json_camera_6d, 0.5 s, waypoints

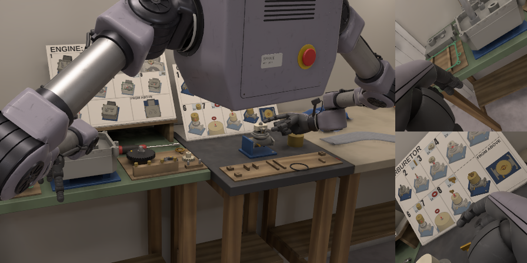R 261 -20 1662, -95 30 -7, -14 -23 96, 50, tips 15 2 124, 24 91 126, 5 44 74, -11 40 67, -27 37 59. L -337 129 1082, -2 95 32, 55 28 -79, 96, tips 15 12 123, 26 -105 124, 5 -106 125, -16 -106 122, -40 -102 103. Base. Camera 597, 2 -95 -32
{"right": {"position": [0.261, -0.020, 1.662], "rotation": [-0.269, -0.926, -0.264, -0.142, -0.233, 0.962], "gripper": 0.050, "thumb": [0.015, 0.002, 0.124], "index": [0.024, 0.091, 0.126], "middle": [0.005, 0.044, 0.074], "ring": [-0.011, 0.040, 0.067], "little": [-0.027, 0.037, 0.059]}, "left": {"position": [-0.337, 0.129, 1.082], "rotation": [0.834, -0.164, 0.528, 0.552, 0.280, -0.785], "gripper": 0.096, "thumb": [0.015, 0.012, 0.123], "index": [0.026, -0.105, 0.124], "middle": [0.005, -0.106, 0.125], "ring": [-0.016, -0.106, 0.122], "little": [-0.040, -0.102, 0.103]}, "base": [0.000, 0.000, 0.000]}

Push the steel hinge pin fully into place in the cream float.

{"right": {"position": [0.250, -0.020, 1.658], "rotation": [-0.269, -0.927, -0.263, -0.142, -0.232, 0.962], "gripper": 0.050, "thumb": [0.015, 0.003, 0.124], "index": [0.024, 0.091, 0.126], "middle": [0.005, 0.043, 0.075], "ring": [-0.011, 0.040, 0.066], "little": [-0.027, 0.037, 0.059]}, "left": {"position": [-0.337, 0.129, 1.082], "rotation": [0.834, -0.164, 0.528, 0.552, 0.280, -0.785], "gripper": 0.096, "thumb": [0.015, 0.012, 0.123], "index": [0.026, -0.105, 0.124], "middle": [0.005, -0.106, 0.125], "ring": [-0.016, -0.106, 0.122], "little": [-0.040, -0.102, 0.103]}, "base": [0.000, 0.000, 0.000]}
